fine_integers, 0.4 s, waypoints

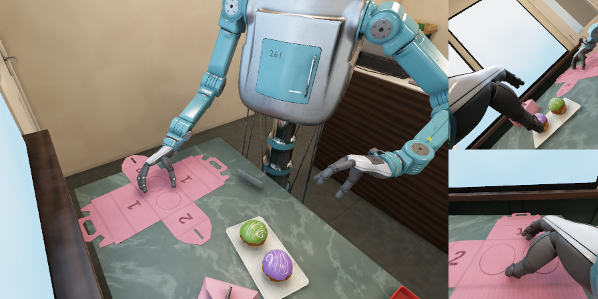R 542 -235 24, 49 51 -71, 78 -62 9, 78, tips 15 0 124, 21 93 125, 4 93 125. L 424 258 181, 50 -48 -73, -51 52 -69, 94, tips 15 9 124, 21 -99 126, 4 -102 125. Base. Camera 991 259 641, -71 -40 -58, -51 86 3
54170,-23463,2404,-24062,-12101,-10502,7786,1499,35,12446,2111,9339,12520,413,9303,12533,42363,25791,18053,-10192,24694,-9756,9447,1534,864,12404,2107,-9940,12622,413,-10225,12532,0,0,0

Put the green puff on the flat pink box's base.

53151,-23782,1506,-24061,-12093,-10506,7772,1525,58,12436,2106,9345,12517,413,9323,12534,45442,23846,17032,-13595,24746,-11119,9467,1529,791,12476,2117,-10283,12551,410,-10230,12527,-9,-16,0
